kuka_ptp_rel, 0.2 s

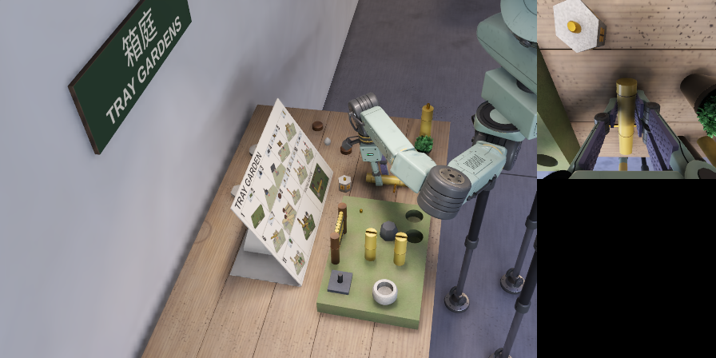R joints -39 108 79 131 60 92 -58, 488 -148 874, -16 11 -98, -58 -82 0, 25. Torso joints 590. Base. Camera 1095 949 2091, -18 -70 -69, -94 33 -10

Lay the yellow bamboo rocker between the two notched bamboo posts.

PTP_REL {A1 -0.70, A2 0.81, A3 -2.61, A4 -0.95, A5 -2.05, A6 2.02, A7 2.06}
GRIP(0.0)
